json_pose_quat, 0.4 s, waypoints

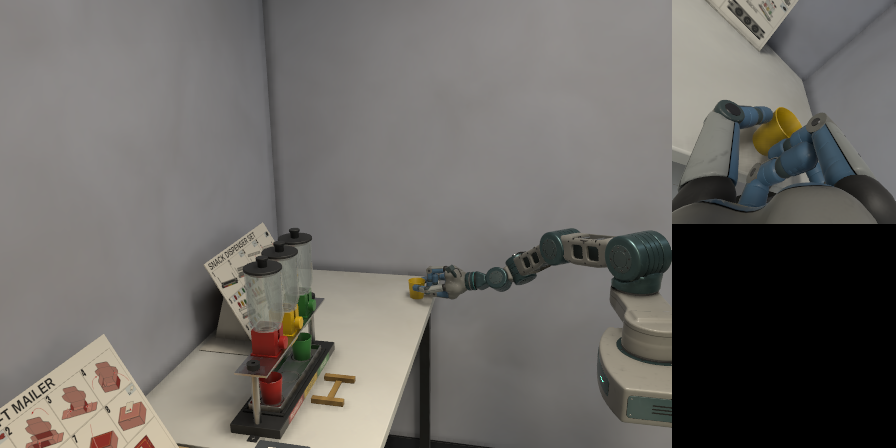R 669 -551 48, 96 -18 -19, -18 -98 0, 50, tips 0 -33 158, -11 0 122, 0 35 159, 24 0 96. Base. Camera 365 1473 851, 27 -92 -28, -96 -27 -4
{"arm": {"position": [0.669, -0.551, 0.048], "rotation": [0.059, 0.769, -0.070, 0.632], "gripper": 0.050, "thumb": [0.000, -0.033, 0.158], "index": [-0.011, 0.000, 0.122], "middle": [0.000, 0.035, 0.159], "ring": [0.024, 0.000, 0.096]}, "base": [0.000, 0.000, 0.000]}

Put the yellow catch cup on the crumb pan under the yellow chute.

{"arm": {"position": [0.670, -0.549, 0.061], "gripper": 0.035, "thumb": [0.000, -0.030, 0.158], "index": [-0.014, 0.000, 0.118], "middle": [0.000, 0.032, 0.158], "ring": [0.024, 0.000, 0.099]}}
